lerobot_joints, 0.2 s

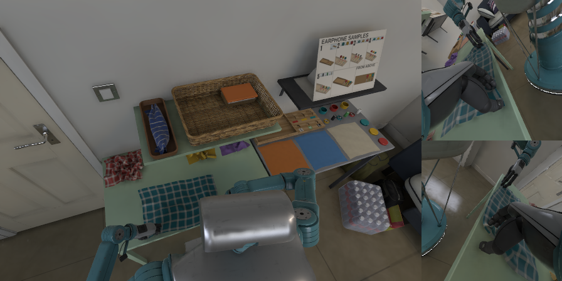R joints 61 47 -89 127 53 -46 -2, 318 -60 14, 0 2 -100, 11 99 2, 46, tips 15 15 123, 21 76 125, 4 76 125. L joints -10 53 2 124 83 -71 -61, 311 272 15, 1 -3 -100, -15 99 -3, 37, tips 15 -19 124, 21 -70 125, 4 -72 125. Torso joints 239. Base. Camera 43 136 1095, 53 -24 -81, -33 -94 6
{"right_j1.pos": 61.4, "right_j2.pos": 46.5, "right_j3.pos": -89.5, "right_j4.pos": 127.1, "right_j5.pos": 52.9, "right_j6.pos": -46.2, "right_j7.pos": -1.9, "right_grip.pos": 48, "right_thumb_x.pos": 15.0, "right_thumb_y.pos": 15.4, "right_thumb_z.pos": 123.5, "right_index_x.pos": 21.2, "right_index_y.pos": 75.6, "right_index_z.pos": 124.9, "right_middle_x.pos": 4.0, "right_middle_y.pos": 76.5, "right_middle_z.pos": 124.8, "left_j1.pos": -10.4, "left_j2.pos": 53.4, "left_j3.pos": 1.5, "left_j4.pos": 123.5, "left_j5.pos": 82.6, "left_j6.pos": -70.6, "left_j7.pos": -61.5, "left_grip.pos": 39, "left_thumb_x.pos": 14.8, "left_thumb_y.pos": -18.7, "left_thumb_z.pos": 123.7, "left_index_x.pos": 21.4, "left_index_y.pos": -69.7, "left_index_z.pos": 125.1, "left_middle_x.pos": 4.1, "left_middle_y.pos": -72.3, "left_middle_z.pos": 125.2, "t1.pos": 238.9, "forward.pos": 0.0, "left.pos": 0.0, "turn_left.pos": 0.0}

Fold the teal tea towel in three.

{"right_j1.pos": 61.3, "right_j2.pos": 47.2, "right_j3.pos": -89.6, "right_j4.pos": 127.1, "right_j5.pos": 53.2, "right_j6.pos": -45.7, "right_j7.pos": -2.6, "right_grip.pos": 59, "right_thumb_x.pos": 15.0, "right_thumb_y.pos": 7.1, "right_thumb_z.pos": 123.5, "right_index_x.pos": 21.2, "right_index_y.pos": 77.5, "right_index_z.pos": 124.8, "right_middle_x.pos": 4.1, "right_middle_y.pos": 79.0, "right_middle_z.pos": 124.8, "left_j1.pos": -10.9, "left_j2.pos": 53.7, "left_j3.pos": 2.1, "left_j4.pos": 123.1, "left_j5.pos": 83.2, "left_j6.pos": -70.7, "left_j7.pos": -62.4, "left_grip.pos": 45, "left_thumb_x.pos": 15.4, "left_thumb_y.pos": -13.9, "left_thumb_z.pos": 124.0, "left_index_x.pos": 21.3, "left_index_y.pos": -72.5, "left_index_z.pos": 125.1, "left_middle_x.pos": 4.1, "left_middle_y.pos": -72.5, "left_middle_z.pos": 125.2, "t1.pos": 238.7, "forward.pos": 0.0, "left.pos": 0.2, "turn_left.pos": 0.0}
